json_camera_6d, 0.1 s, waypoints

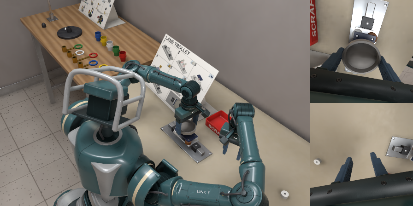R 290 190 1143, -1 77 64, -85 -34 40, 44. L 139 106 1332, 0 76 65, -81 38 -44, 81. Base. Camera 1029, 0 -76 -65
{"right": {"position": [0.290, 0.190, 1.143], "rotation": [-0.529, 0.539, -0.656, -0.849, -0.344, 0.402], "gripper": 0.044}, "left": {"position": [0.139, 0.106, 1.332], "rotation": [0.580, 0.532, -0.617, -0.814, 0.375, -0.443], "gripper": 0.081}, "base": [0.000, 0.000, 0.000]}

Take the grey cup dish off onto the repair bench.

{"right": {"position": [0.289, 0.190, 1.143], "rotation": [-0.564, 0.525, -0.637, -0.826, -0.367, 0.429], "gripper": 0.044}, "left": {"position": [0.139, 0.091, 1.319], "rotation": [0.589, 0.527, -0.613, -0.808, 0.380, -0.451], "gripper": 0.070}, "base": [0.000, 0.000, -0.001]}
